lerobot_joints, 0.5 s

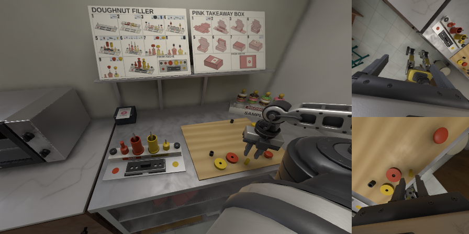R joints 78 128 -99 129 -96 71 -118, 159 -483 81, 0 0 -100, -87 -49 0, 27. L joints 160 39 -119 94 -38 107 -131, 330 200 468, 0 0 -100, 0 -100 0, 110. Torso joints 440. Base. Head -38 36. Camera 109 -53 489, 64 -49 -59, -61 -79 0
{"right_j1.pos": 77.9, "right_j2.pos": 127.7, "right_j3.pos": -98.9, "right_j4.pos": 128.6, "right_j5.pos": -95.6, "right_j6.pos": 70.9, "right_j7.pos": -118.2, "right_grip.pos": 24, "left_j1.pos": 159.9, "left_j2.pos": 38.9, "left_j3.pos": -119.5, "left_j4.pos": 94.1, "left_j5.pos": -38.0, "left_j6.pos": 107.0, "left_j7.pos": -131.1, "left_grip.pos": 100, "t1.pos": 440.0, "forward.pos": 0.0, "left.pos": 0.0, "turn_left.pos": 0.0, "pan.pos": -37.5, "tilt.pos": 36.0}

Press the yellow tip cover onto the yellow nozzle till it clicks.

{"right_j1.pos": 77.4, "right_j2.pos": 127.2, "right_j3.pos": -100.6, "right_j4.pos": 128.0, "right_j5.pos": -96.8, "right_j6.pos": 69.1, "right_j7.pos": -118.0, "right_grip.pos": 24, "left_j1.pos": 159.9, "left_j2.pos": 38.9, "left_j3.pos": -119.5, "left_j4.pos": 94.1, "left_j5.pos": -38.0, "left_j6.pos": 106.9, "left_j7.pos": -131.1, "left_grip.pos": 100, "t1.pos": 440.0, "forward.pos": 0.0, "left.pos": 0.0, "turn_left.pos": 0.0, "pan.pos": -37.5, "tilt.pos": 36.0}
